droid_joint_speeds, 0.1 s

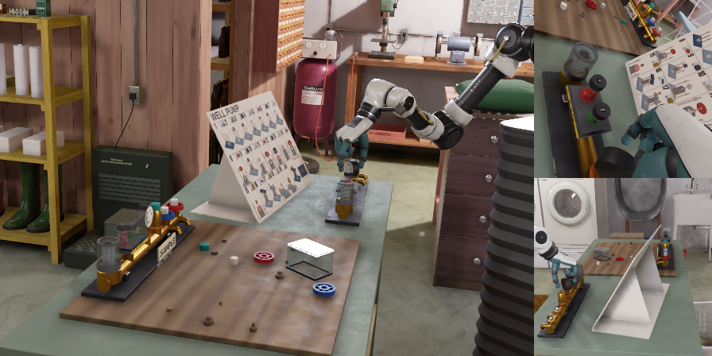R joints 12 29 108 20 -84 15, 468 -404 989, -2 0 -100, 99 -14 -2, 36, tips 15 12 124, 15 82 125, 6 43 74, -10 41 64, -22 39 58. Torso joints 446. Base. Camera 1891 808 1482, -65 -71 -28, -75 66 4

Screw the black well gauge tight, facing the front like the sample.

[0.29, -0.73, -0.38, -1.68, -0.43, 1.32, 0.63, 0.000, 0.000, 0.000, 0.000, 0.000, 0.000, 0.000, 0.000, 0.000, 0.000, 0.000, 0.013, 0.000, 0.000, 0.000, 0.000, 0.000, 0.000, 0.00]
